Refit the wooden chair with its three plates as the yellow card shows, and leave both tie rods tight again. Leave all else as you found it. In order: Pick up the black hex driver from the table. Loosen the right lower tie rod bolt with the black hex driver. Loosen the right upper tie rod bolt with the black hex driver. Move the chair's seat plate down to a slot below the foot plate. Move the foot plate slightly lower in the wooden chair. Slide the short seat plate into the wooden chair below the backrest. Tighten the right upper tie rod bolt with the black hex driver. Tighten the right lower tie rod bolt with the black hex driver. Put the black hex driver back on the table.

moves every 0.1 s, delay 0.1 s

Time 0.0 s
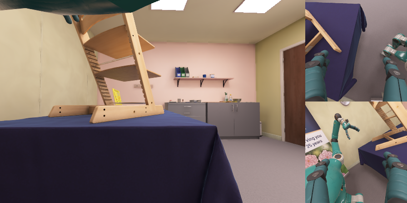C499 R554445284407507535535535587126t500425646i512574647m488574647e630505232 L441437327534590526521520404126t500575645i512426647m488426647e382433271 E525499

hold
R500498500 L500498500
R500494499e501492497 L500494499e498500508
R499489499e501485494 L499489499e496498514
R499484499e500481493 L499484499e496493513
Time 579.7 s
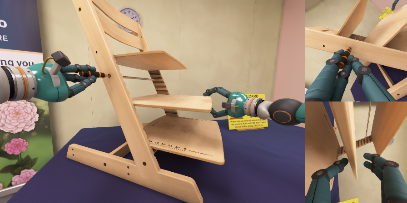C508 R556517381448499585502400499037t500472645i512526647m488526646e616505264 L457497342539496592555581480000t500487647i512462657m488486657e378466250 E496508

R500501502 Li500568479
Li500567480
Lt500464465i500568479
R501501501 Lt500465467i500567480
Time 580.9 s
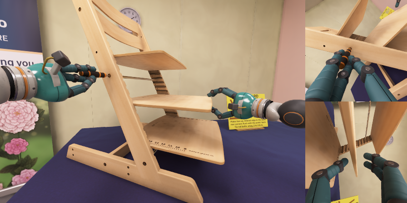C508 R560518376448499585502400500037t500472645i512526647m488526646e621506259 L456497342539496592555581481000t500488647i512463657m488487656e378466250 E496508

R518513477 Lm500480501
R519522480 Lm500479501
R520532484 Lt500473477m500480501
R520539487 Lt500472476m500478501
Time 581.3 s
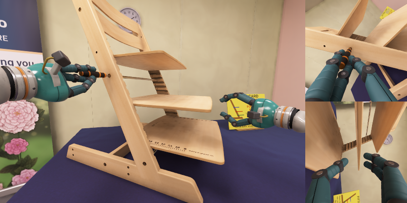C508 R568523366448499586502400499037t500472645i512526647m488526646e627507249 L456497342539495592555581481000t500489647i512463657m488488656e379466250 E496508

R518543491e499505498 Lt500471475m500480501
R514543495 Lt500470474m500478501
R507539502 Lt500472476m500480501
R500536507 Lt500470474m500478501
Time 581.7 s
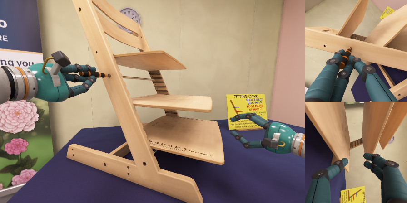C508 R576541361448498585502400499037t500472645i512526647m488526646e627509247 L456497342538495592555581481000t500489647i512464658m488488656e379467250 E496508

R494527514 Lm500480501
R489518520 Lt500473477m500478501
R486509525 Lt500472476m500480501
R486504526 Lt500471475m500478501
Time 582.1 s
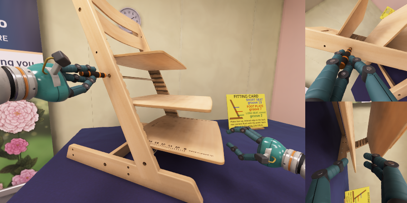C508 R573553366448498585502400499037t500472645i512526647m488526646e619516254 L456497342538495592555581481000t500489647i512464658m488488656e379467250 E496508

R488501522 Lt500470474m500480501
R490500517 Lt500472476m500478501
R494500511 Lt500470474m500480501
R497500507 Lm500478501
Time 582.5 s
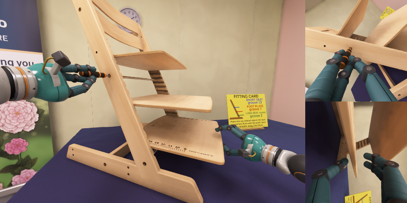C508 R568554375448498585502400499037t500472645i512526647m488526646e611517262 L456497342538495592555581481000t500489647i512464658m488488656e379467250 E496508

Lt500472477m500480501
Lt500472476m500478501
Lt500471475m500480501
Lt500470474m500478501
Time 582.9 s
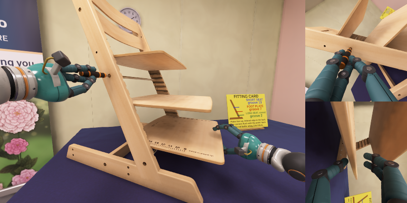C508 R567554377448499585502400499037t500472645i512526647m488526646e609517263 L456497342538495592555581481000t500489647i512464658m488488656e379467250 E496508

Rt500503500i500496500m500496500 Lt500472477m500480501
Rt500504500i500495500m500495500 Lt500470474m500478501
Lm500480501
Rt500504500i500495500m500495500 Lt500472477m500478501
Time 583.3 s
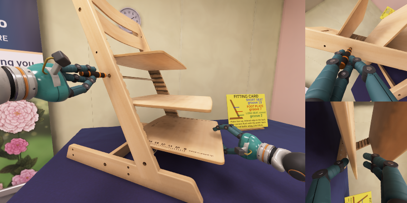C508 R567554377448499585502400499032t500474645i512523647m488524646e609517263 L456497342538495592555581481000t500489647i512464658m488488656e379467250 E496508

Rt500504500i500495500m500495500 Lt500472476m500480501
Ri500495500m500495500 Lt500471475m500478501
Rt500504500i500495500m500495500 Lt500470474m500480501
Rt500504501i500495500m500495500 Lt500472477m500478501
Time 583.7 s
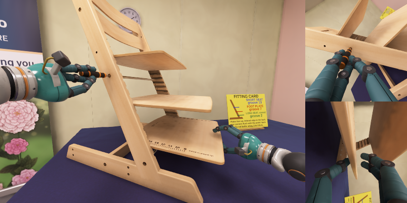C508 R567554377448499585502400499022t500479645i512518647m488518646e609517263 L456497342538495592555581481000t500489647i512464658m488488656e379467250 E496508

Ri500495500m500495500 Lt500470474m500480501
Rt500504500i500495500m500495500 Lm500478501
Rt500499500i500495500m500495500 Lt500472477m500480501
Ri500495500m500495500 Lt500472476m500478501
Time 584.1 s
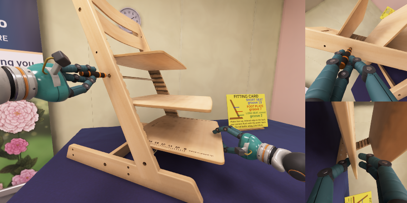C508 R567554377448499585502400499014t500482646i512513647m488513647e609517263 L456497342538495592555581481000t500489646i512464658m488488656e379467250 E496508

Ri500495500m500495500 Lt500471475m500480501
Ri500495500m500495500 Lt500470474m500478501
Rt500502500i500499500m500499500 Lt500472477m500480501
Rt500511496i500494497m500494497 Lt500470474m500478501
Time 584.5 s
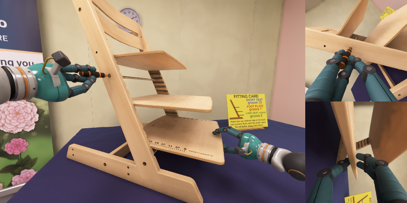C508 R567554377448499585502400499010t500480646i512507647m488507647e609517263 L456497342538495592555581481000t500489647i512464658m488488656e379467250 E496508

Rt500523490i500485492m500485492 Lm500480501
Rt500533481i500477486m500477486 Lt500472477m500478501
Rt500532481i500476486m500477486 Lt500472476m500480501
Rm500477486 Lt500471475m500478501
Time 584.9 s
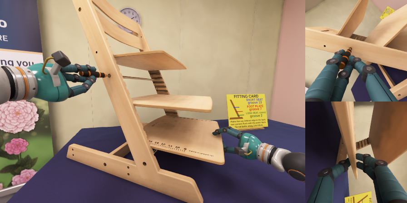C508 R567554377448499585502400499004t500484645i512505646m488505646e609517263 L456497342538495592555581481000t500489647i512464658m488488656e379467250 E496508

Rt500531482m500477487 Lt500470474m500480501
Lt500472477m500478501
Lt500470474m500480501
R501500500 Lm500478501
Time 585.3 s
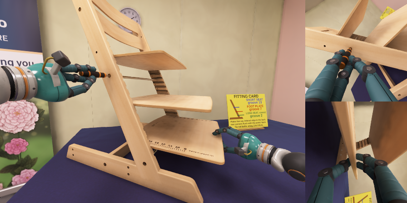C508 R567554377448499585502400499003t500485645i512505646m488505645e609517263 L456497342538495592555581481000t500489647i512464658m488488656e379467250 E496508

R503500499 Lt500472477m500480501
R505500498 Lt500472476m500478501
R506500498 Lt500471475m500480501
Lt500470474m500478501
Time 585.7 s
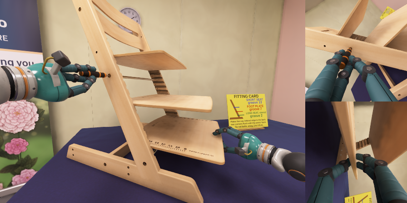C508 R567554377448498585502400499004t500484645i512505646m488505645e609517263 L456497342538495592555581481000t500489647i512464658m488488656e379467250 E496508

Lt500472477m500480501
Lt500470474m500478501
Lm500480501
L501501503499500500500t500472477m500478501
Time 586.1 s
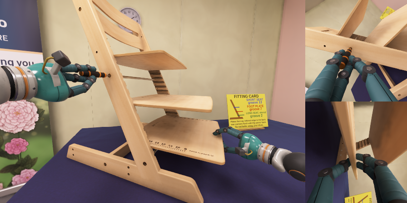C508 R567554377447498585502400499004t500484645i512505646m488505645e609517263 L456497342539495592555581481000t500489647i512464658m488488656e379467250 E496508

L502500503496500493500t500472476m500480501
L503498502493500486500t500471475m500478501
L503498502492500483500t500470474m500480501
L503497502491501482500t500472476m500478501
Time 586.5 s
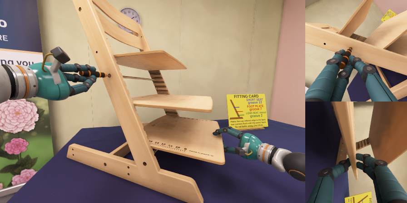C508 R567554377447498585502400499004t500484645i512505646m488505645e609517263 L457496342538496592563574478000t500490647i512465658m488488656e378467250 E496508

L503497502491501481500t500470474m500480501
L503497502492500482500m500478501
R505501499 L502498503494500488500t500472477m500480501
Lt500471476m500478501
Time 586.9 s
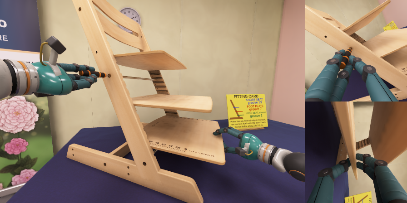C508 R568554377448498585502400499003t500485645i512505646m488505645e610517263 L458495341537497593580553470000t500490647i512465658m488488656e378469250 E496508

Lt500470475m500480501
Lt500470474m500478501
Lt500472476m500480501
Lt500470474m500478501
L500501504501500502500m500480501
L500503504503500508500t500472477m500478501e503495503
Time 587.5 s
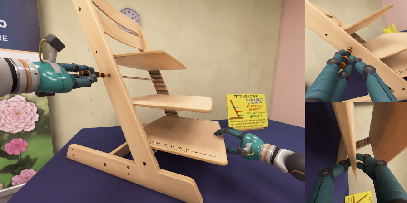C508 R568554376448499585502400499003t500485645i512505645m488505645e610517263 L458495341537497593581549469000t500490647i512465658m488488656e378469250 E496508

L499504504506501514500t500470475m500480501
L498504504507501517500t500470474m500478501
L498504505507500517500t500471476m500480501
L498504505507500517500t500470475m500478501
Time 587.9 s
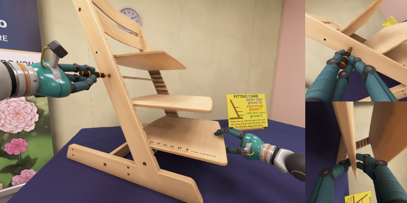C508 R568554376448498585502400499003t500485644i512505645m488505645e610517263 L457496341538496593570567474000t500489647i512464658m488489656e378468250 E496508

L498504505508500518500t500472477m500480501
L497504505508500518500t500471476m500477501
L498504505506500516500t500470475m500480501
L499503504503500510500t500472477m500477501
